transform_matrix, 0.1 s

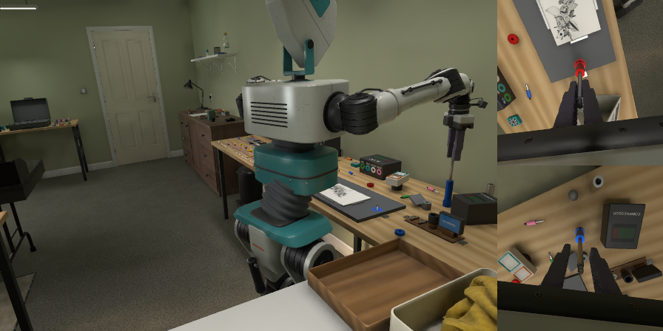R 637 -274 196, 0 -1 -100, -70 -71 1, 36. L 484 257 215, 0 0 -100, -90 43 0, 9. Base. Camera -702 -735 576, 57 77 -29, 79 -61 -7
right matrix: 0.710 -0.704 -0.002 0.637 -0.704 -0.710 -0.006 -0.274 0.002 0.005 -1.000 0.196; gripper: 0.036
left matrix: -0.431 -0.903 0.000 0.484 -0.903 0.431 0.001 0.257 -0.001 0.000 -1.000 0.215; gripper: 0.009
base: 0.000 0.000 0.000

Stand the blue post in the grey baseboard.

right matrix: 0.712 -0.703 -0.002 0.637 -0.703 -0.712 -0.004 -0.275 0.001 0.004 -1.000 0.193; gripper: 0.000
left matrix: -0.431 -0.903 0.001 0.484 -0.903 0.431 0.000 0.256 -0.001 0.000 -1.000 0.216; gripper: 0.000
